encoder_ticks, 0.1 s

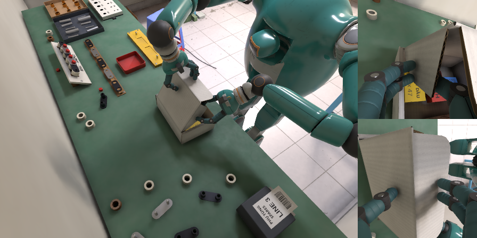R joints 107 21 -75 42 -70 109 44, 508 -18 193, -34 -1 -94, -94 -3 34, 60, tips 0 -39 145, 12 38 147, -12 38 146. L joints 70 62 -69 130 -158 64 11, 507 99 120, 77 -30 -56, -12 -93 33, 5, tips 0 11 146, 12 -10 147, -12 -12 147. Torso joints 477. Base. Camera 792 466 751, -27 -51 -82, -88 48 -1
3263,2285,1196,2523,1255,3293,2553,60,0,-39,145,12,38,147,-12,38,146,2842,2755,1261,3532,253,2776,2168,5,0,11,146,12,-10,147,-12,-12,147,477,0,0,2048

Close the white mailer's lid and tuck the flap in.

3262,2286,1196,2524,1254,3291,2554,59,0,-39,145,12,37,147,-12,38,146,2842,2755,1261,3530,254,2774,2168,23,0,20,146,12,-21,147,-12,-22,147,477,0,0,2048
